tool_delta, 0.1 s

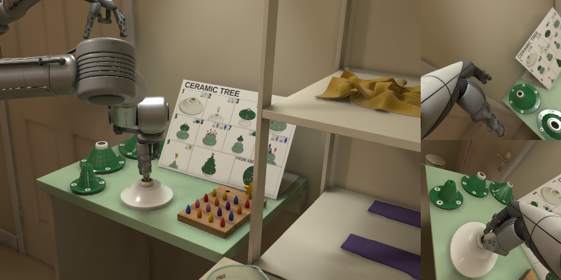R -167 568 1214, -1 100 -2, -16 2 99, 13, tips 16 36 134, 27 62 136, 7 67 136, -11 46 60. L -331 245 1557, 0 100 0, -82 0 -57, 104, tips 9 10 133, 26 -112 135, 6 -113 135, -11 -44 72. Base. Camera 655, 1 36 93, 100 -2 0

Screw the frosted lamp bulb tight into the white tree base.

R499500501499500528487t501513496i498493498m500492497r500500500 L501499500500500500500t500500500i500500500r500500500 B500500500
